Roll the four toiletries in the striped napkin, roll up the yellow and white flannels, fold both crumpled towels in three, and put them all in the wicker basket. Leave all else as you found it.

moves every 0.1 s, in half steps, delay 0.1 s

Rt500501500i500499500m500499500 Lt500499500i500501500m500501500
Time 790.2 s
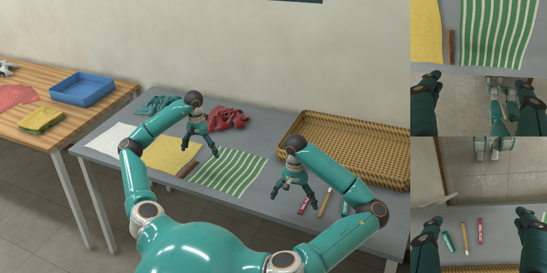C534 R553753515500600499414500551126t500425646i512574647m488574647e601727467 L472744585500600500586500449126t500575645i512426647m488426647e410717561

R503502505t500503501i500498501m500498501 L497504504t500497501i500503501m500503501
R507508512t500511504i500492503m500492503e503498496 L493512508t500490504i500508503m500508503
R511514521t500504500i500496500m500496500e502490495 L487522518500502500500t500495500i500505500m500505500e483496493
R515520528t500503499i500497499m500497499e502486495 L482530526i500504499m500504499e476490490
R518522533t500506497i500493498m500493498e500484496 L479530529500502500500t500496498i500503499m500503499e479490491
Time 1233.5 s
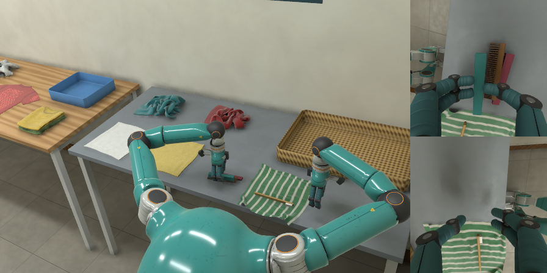C534 R578767529500600500449500414045t500468646i512530647m488530647e613715462 L494776580500600500534500594012t500515629i512486630m488486630e421722578

L570492474500510500500
L575496471500510500500
L580500471502508499500
L581502470502508499500
L580504468500508500500e581498495
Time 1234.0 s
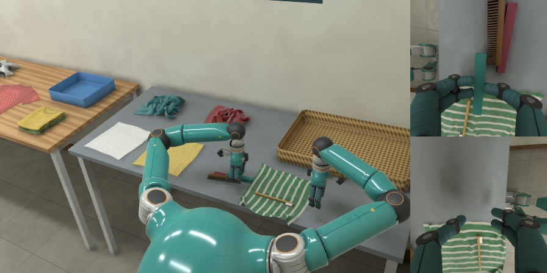C534 R578767529500600500449500414045t500468646i512530647m488530647e613715462 L514775572500600500542500591012t500515629i512486630m488486630e442723579

L579504469500508500500
L579504469499510498500
L579504469499510498500
L568506474502506499500
L557510478502504499500
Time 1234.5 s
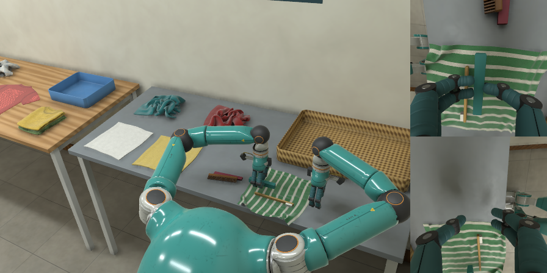C534 R578767529500600500449500414045t500468646i512530647m488530647e613715462 L535776564499600499549501587012t500515629i512486630m488486630e463724575

L544514481
L534516484
L524518489
L513520495
L505518497
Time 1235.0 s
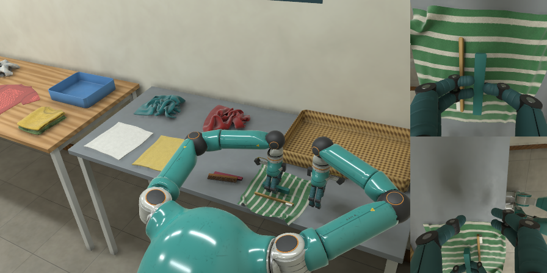C534 R578767529500600500449500414045t500468646i512530647m488530647e613715462 L544780560500600500550500586012t500515629i512486630m488486630e471726572

L502512499
L500506500
hold
hold
hold
L500504500
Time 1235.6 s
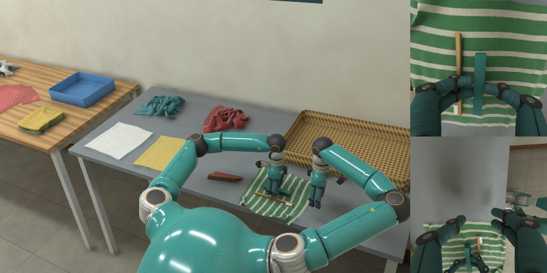C534 R578767529500600500449500414045t500468646i512530647m488530647e613715462 L545782560500600500550500586012t500515629i512486630m488486630e471727572

L500508500
L499510498
L497508499
L498504501
hold
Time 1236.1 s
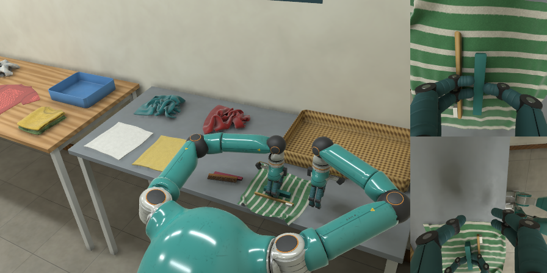C534 R578767529500600500449500414045t500468646i512530647m488530647e613715462 L545784559500600500550500586012t500515629i512486630m488486630e471728572

hold
hold
L500500500498500501500
hold
L499498498498500501500
L501498497498500501500t500498499i500502499
